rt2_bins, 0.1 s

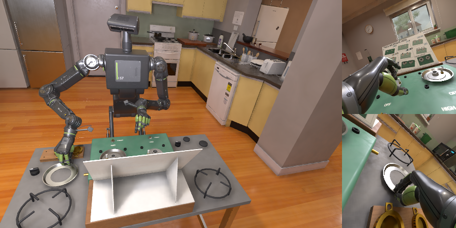R 494 -344 16, 19 -5 -98, 93 -32 19, 0, tips 14 37 124, 23 50 125, 5 53 124, -10 42 56, -22 42 51. L 428 30 155, 70 -26 -67, -72 -20 -67, 45, tips 15 -9 127, 21 -87 127, 5 -51 108, -10 -40 66, -21 -39 59. Camera 1334 -94 799, -82 28 -50, 26 96 11

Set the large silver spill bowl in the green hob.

0 128 128 128 128 128 128 255 128 128 128 128 128 128 128 128 128 128 128 128 128 128 128 128 128 128 128 128 128 66 128 129 127 126 128 127 128 125 126 128 128 128 128 128 128
